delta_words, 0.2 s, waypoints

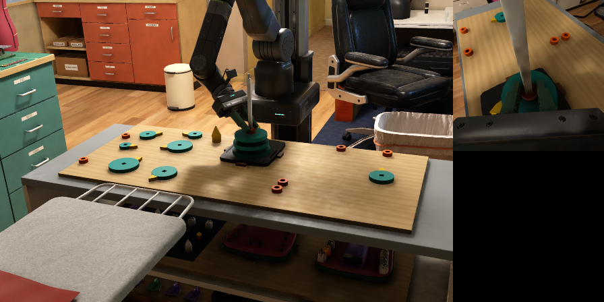R 43 558 1528, 55 61 -57, -72 0 -70, 27. Base. Camera 662, -2 38 92, 100 5 0

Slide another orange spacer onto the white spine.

R right 1 down 3 tipaway 0 open 17 B500500500
